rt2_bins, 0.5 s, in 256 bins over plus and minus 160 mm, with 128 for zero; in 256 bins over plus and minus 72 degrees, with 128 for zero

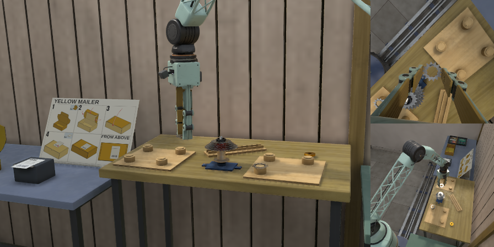R 779 -418 130, 3 -1 -100, 63 -77 2, 56. Base. Camera 228 912 463, 37 -90 -21, -93 -37 -4

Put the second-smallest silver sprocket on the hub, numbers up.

0 46 118 145 128 128 122 187 128 128 128
